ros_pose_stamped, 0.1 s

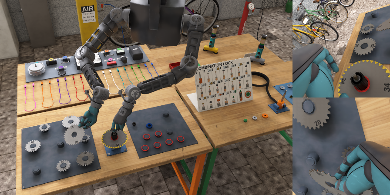R 673 -313 126, 89 -42 -20, -19 7 -98, 0, tips 14 42 124, 23 54 125, 5 53 124, -10 43 56. L 670 -83 158, 2 -4 -100, -94 34 -3, 30, tips 16 -16 107, 16 -78 107, 6 -43 71, -10 -42 62. Base. Camera 1690 255 1303, -74 -14 -65, -20 98 2
right_pose: {position: {x: 0.6725, y: -0.3135, z: 0.1257}, orientation: {x: -0.420, y: 0.650, z: -0.539, w: 0.334}}
right_gripper: {position: 0.0000}
right_thumb: {thumb_x: 0.0144, thumb_y: 0.0416, thumb_z: 0.1236}
right_index: {index_x: 0.0226, index_y: 0.0535, index_z: 0.1247}
right_middle: {middle_x: 0.0054, middle_y: 0.0533, middle_z: 0.1241}
right_ring: {ring_x: -0.0100, ring_y: 0.0429, ring_z: 0.0558}
left_pose: {position: {x: 0.6697, y: -0.0826, z: 0.1577}, orientation: {x: 0.574, y: -0.819, z: 0.021, w: 0.002}}
left_gripper: {position: 0.0295}
left_thumb: {thumb_x: 0.0161, thumb_y: -0.0159, thumb_z: 0.1069}
left_index: {index_x: 0.0165, index_y: -0.0775, index_z: 0.1074}
left_middle: {middle_x: 0.0062, middle_y: -0.0433, middle_z: 0.0705}
left_ring: {ring_x: -0.0100, ring_y: -0.0416, ring_z: 0.0620}
base: {forward: 0.0000, left: 0.0000, turn_left: 0.000}

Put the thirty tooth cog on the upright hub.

right_pose: {position: {x: 0.6630, y: -0.2579, z: 0.1397}, orientation: {x: -0.422, y: 0.646, z: -0.543, w: 0.331}}
right_thumb: {thumb_x: 0.0149, thumb_y: 0.0645, thumb_z: 0.1127}
right_index: {index_x: 0.0209, index_y: 0.0440, index_z: 0.1208}
right_middle: {middle_x: 0.0053, middle_y: 0.0468, middle_z: 0.1211}
right_ring: {ring_x: -0.0100, ring_y: 0.0430, ring_z: 0.0558}
left_pose: {position: {x: 0.6548, y: -0.0300, z: 0.1447}, orientation: {x: 0.573, y: -0.819, z: 0.017, w: 0.003}}
left_gripper: {position: 0.0298}
left_thumb: {thumb_x: 0.0162, thumb_y: -0.0159, thumb_z: 0.1069}
left_index: {index_x: 0.0158, index_y: -0.0770, index_z: 0.1079}
left_middle: {middle_x: 0.0062, middle_y: -0.0433, middle_z: 0.0739}
left_ring: {ring_x: -0.0100, ring_y: -0.0406, ring_z: 0.0660}
